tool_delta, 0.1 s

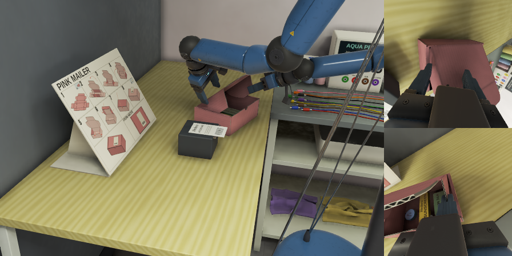R 250 505 1427, -69 53 49, 62 10 78, 2. L 81 481 1311, 34 82 46, 51 -57 64, 70. Base. Camera 617, 1 43 90, 100 -3 0

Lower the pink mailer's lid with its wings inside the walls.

R494502501501505497498 L496494527504499500500 B500500500
